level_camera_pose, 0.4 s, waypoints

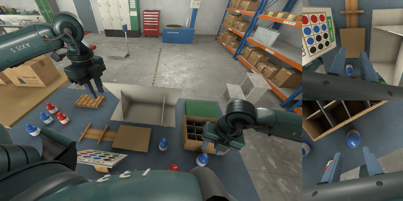R 234 437 193, 0 100 1, 92 0 -40, 42. L -204 265 330, 0 100 1, 39 -1 92, 27. Base. Head 23 43. Camera 590, 0 68 73, 100 0 0
R558609298500600501592500460042 L449566332500600501539499592027 B500500500 E500500

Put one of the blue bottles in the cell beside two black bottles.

R559625298500600500592500460042
